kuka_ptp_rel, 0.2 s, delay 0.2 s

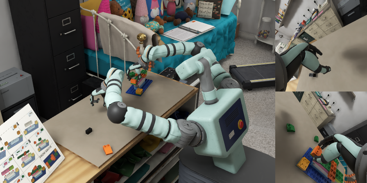R joints 130 55 -83 92 109 -82 78, 637 -50 110, 0 1 -100, 96 27 0, 35, tips 12 16 104, 20 64 105, 4 64 105. L joints 131 72 -92 99 111 -106 120, 638 245 94, 0 0 -100, -83 -55 0, 31, tips 13 -9 104, 13 -69 105, 5 -37 63. Torso joints 85. Base. Camera -436 1291 1092, 52 -67 -53, -79 -61 -1

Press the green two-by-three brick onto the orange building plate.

R: PTP_REL {A1 1.10, A2 -0.26, A3 0.48, A4 -1.55, A5 1.78, A6 -1.40, A7 -0.77}
R: GRIP(50.3)
R: SET_thumb({thumb_x -0.1, thumb_y 1.1, thumb_z 0.3})
L: GRIP(31.4)
